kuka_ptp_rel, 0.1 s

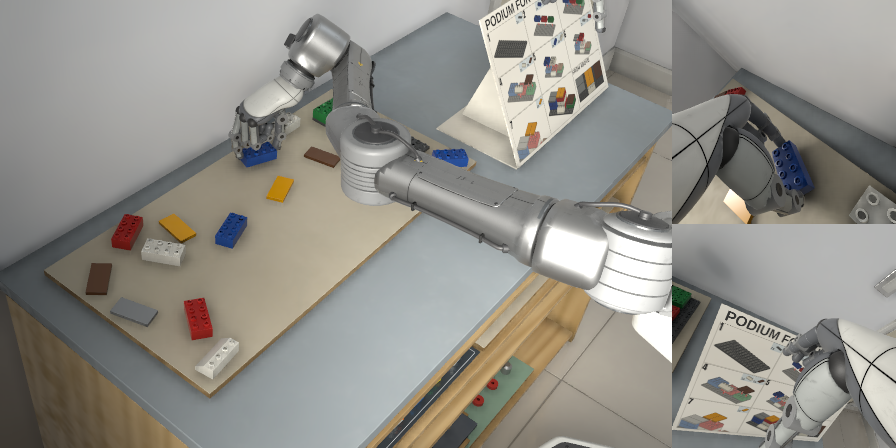R joints 83 60 -40 101 -109 100 -128, 610 -177 299, 0 0 -100, 100 0 0, 104, tips 9 -10 133, 25 112 135, 7 113 135, -11 113 131. L joints 75 37 -70 57 53 -105 120, 798 360 42, 0 0 -100, -1 -100 0, 38, tips 12 -13 134, 16 -88 135, 7 -47 77, -11 -44 69. Torso joints 574. Base. Camera -295 985 979, 60 -45 -66, -54 -84 9

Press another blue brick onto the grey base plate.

L: PTP_REL {A1 0.18, A2 1.73, A3 0.29, A4 4.91, A5 -0.03, A6 -0.64, A7 -0.84}
L: GRIP(23.4)
L: SET_middle({middle_x 0.0, middle_y 0.0, middle_z -1.0})
